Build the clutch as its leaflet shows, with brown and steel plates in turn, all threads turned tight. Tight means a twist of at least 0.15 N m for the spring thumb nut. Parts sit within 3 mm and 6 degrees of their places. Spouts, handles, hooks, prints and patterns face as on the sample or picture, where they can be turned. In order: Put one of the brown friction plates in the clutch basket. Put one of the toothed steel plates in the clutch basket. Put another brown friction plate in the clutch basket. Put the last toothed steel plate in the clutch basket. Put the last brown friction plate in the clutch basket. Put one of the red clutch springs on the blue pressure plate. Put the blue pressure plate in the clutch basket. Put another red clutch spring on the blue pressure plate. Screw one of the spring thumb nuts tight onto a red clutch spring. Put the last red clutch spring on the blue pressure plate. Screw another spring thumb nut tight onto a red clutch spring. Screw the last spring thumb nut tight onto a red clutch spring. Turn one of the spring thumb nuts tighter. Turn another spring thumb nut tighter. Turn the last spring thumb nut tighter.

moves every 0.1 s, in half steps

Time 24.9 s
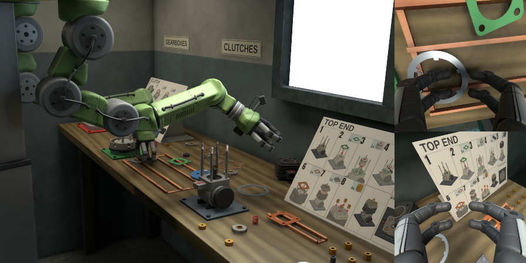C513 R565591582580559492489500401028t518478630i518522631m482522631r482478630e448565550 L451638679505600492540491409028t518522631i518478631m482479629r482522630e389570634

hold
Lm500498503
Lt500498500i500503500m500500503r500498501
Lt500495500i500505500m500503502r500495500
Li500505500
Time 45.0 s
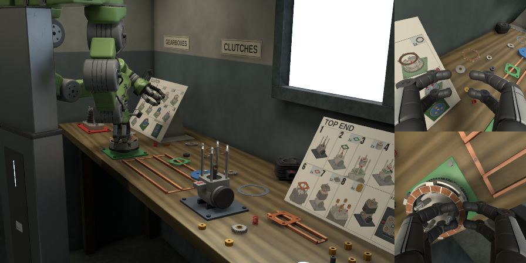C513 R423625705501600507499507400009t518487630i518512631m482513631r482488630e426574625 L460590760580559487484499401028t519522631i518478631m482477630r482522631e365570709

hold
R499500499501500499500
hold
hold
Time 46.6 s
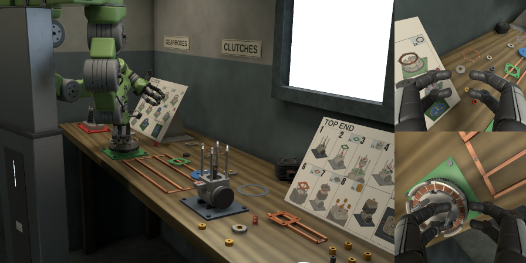C513 R423626705502600508499508400028t518478630i518522631m482524630r482479630e426575624 L460590760580559487484499401028t519522631i518478631m482477630r482522631e365570709

hold
hold
R499480499
R500458497 Le500506500
R506436497
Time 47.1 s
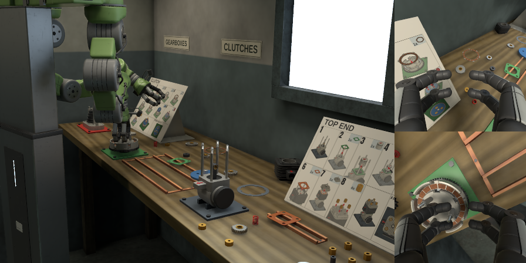C513 R423622705502600508499508400028t518478630i518522631m482522630r482478630e426573625 L460590760580559487484499401028t519522631i518478631m482477630r482522631e365571709

R520428498500502500500
R558444499499508501500
R599470497499514501500
R623488497499516501500
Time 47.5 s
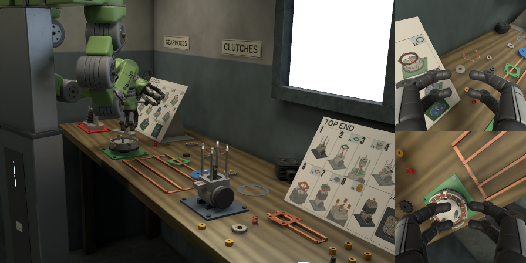C513 R434611705501600507494507400028t518478630i518522631m482522630r482478630e426568627 L460590760580559487484499401028t519522631i518478631m482477630r482522631e365571709

R632492497497516500500
R633494496499516499500
R633494493499516499500
R630496483499518499500
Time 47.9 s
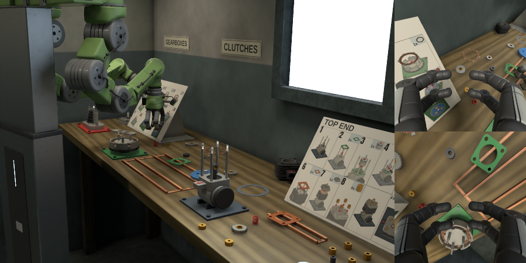C513 R462609705500600506482506402028t518478630i518522631m482522630r482478630e429566633 L460590760580559487484499401028t519522631i518478631m482477630r482522631e365571709

R626496470499518499500
R620500448499518499500e532502514 Le500498500
R615502434499520499500
R610504425497520500500
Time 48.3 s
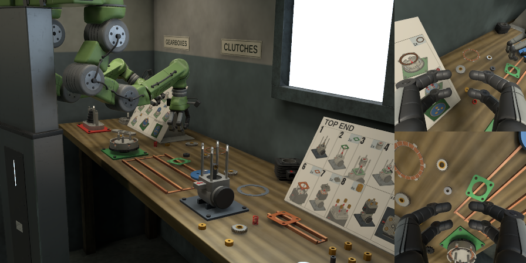C513 R487609695500600505469505405028t518478630i518522631m482522630r482478630e436566637 L460590760580559487484499401028t519522631i518478631m482477630r482522631e365571709

R607504422497520500500
R599508413497520500500
R589514404496518498500
R574522393496518498500
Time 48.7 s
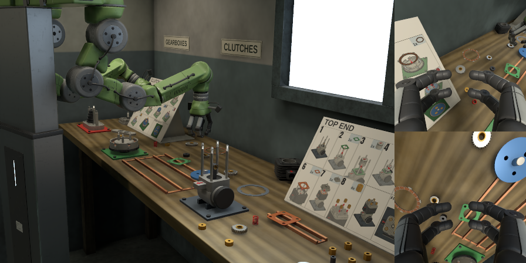C513 R507611678500600504457503410028t518478630i518522631m482522630r482478630e443565636 L460590760580559487484499401028t519522631i518478631m482477630r482522631e365571709

R561526386499518499500
R556528380499520499500
R555528378496518498500
R554528381496518498500
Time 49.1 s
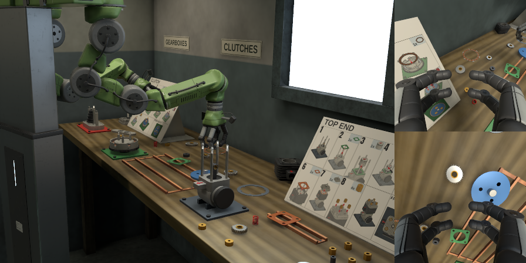C513 R520617654500600503445502416028t518478630i518522631m482522630r482478630e447567632 L460590760580559487484500401028t519522631i518478631m482477630r482522631e365571709

R554528381497518500500
R554530381497518500500
R554528381496518498500
R554528381496520498500
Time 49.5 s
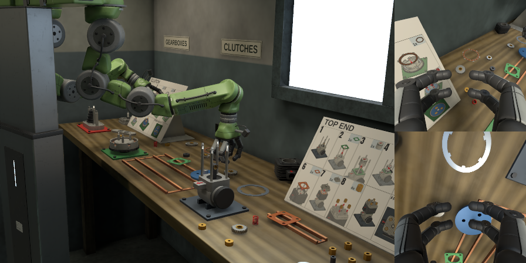C513 R531623630500600502435501424028t518478630i518522631m482522630r482478630e455568627 L460590760580559487484499401028t519522631i518478631m482477630r482522631e365571709

R553526385496518498500
R545524398499516499500
R538520414499514499500
R529514436497510497500
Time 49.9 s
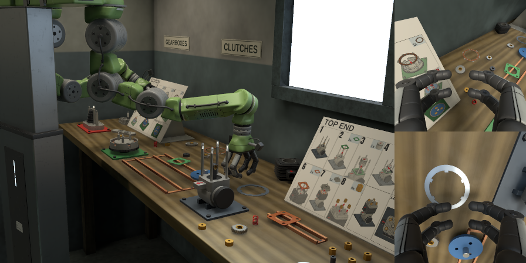C513 R541628608499600501426500432028t518478630i518522631m482522630r482478630e465567620 L460590760580559487484500401028t519522631i518478631m482477630r482522631e365571709

R521508454497506497500
R508504476499504499500
hold
R499498501
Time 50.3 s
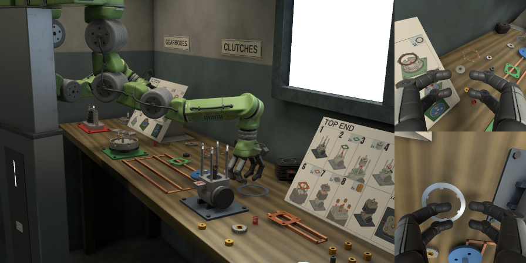C513 R544629602500600500424500435028t518478630i518522631m482522630r482478630e468566617 L460590760580559487484500401028t519522631i518478631m482477630r482522631e365571709

hold
hold
hold
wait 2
R496498501
